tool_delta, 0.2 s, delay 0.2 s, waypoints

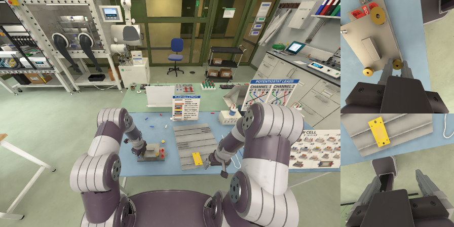R 258 681 266, 0 100 1, 100 0 1, 94. L -203 770 387, 0 100 1, -46 1 -89, 25. Base. Camera 868, 0 69 72, 100 0 0

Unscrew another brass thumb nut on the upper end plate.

R500500500500499500500 L501500501499500391496 B500500500
